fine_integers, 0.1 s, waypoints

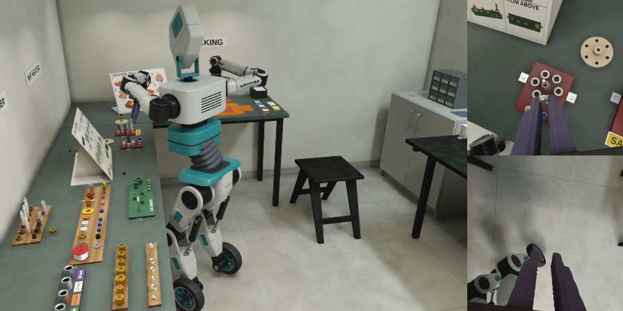R 242 -498 182, -6 6 -100, -70 -71 0, 19. L 511 -41 143, 8 34 -94, 97 -26 -1, 10. Base. Camera -1164 1577 899, 48 -78 -39, -85 -53 1
24247,-49780,18218,-28725,11833,1186,1891,51103,-4119,14290,-22930,-17634,-4067,1015,0,0,0

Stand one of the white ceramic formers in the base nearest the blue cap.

24248,-49741,18238,-28719,11840,1164,1891,51268,-4185,9738,-23038,-17670,-4030,881,-22,1,3
